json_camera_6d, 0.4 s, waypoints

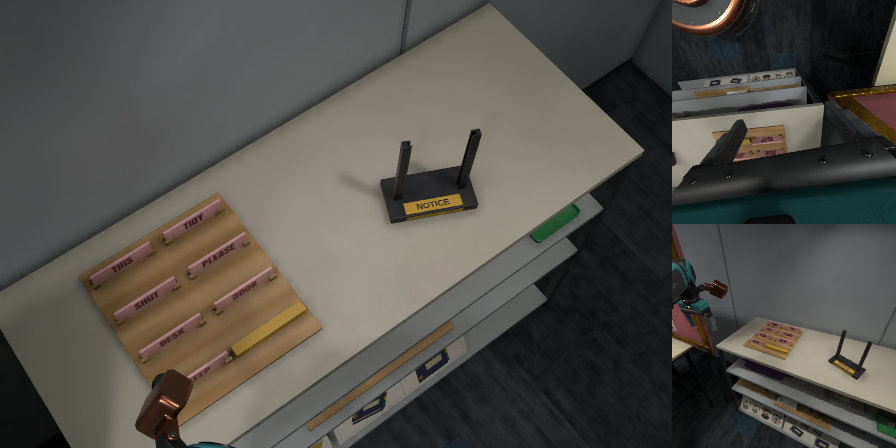R -156 379 1151, -8 40 91, -73 60 -33, 110. Camera 2244, 2 -46 -89
{"arm": {"position": [-0.156, 0.379, 1.151], "rotation": [0.680, 0.691, -0.244, -0.728, 0.599, -0.333], "gripper": 0.110}}

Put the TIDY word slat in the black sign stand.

{"arm": {"position": [-0.154, 0.217, 1.243], "rotation": [0.582, 0.812, -0.051, -0.784, 0.543, -0.300], "gripper": 0.110}}
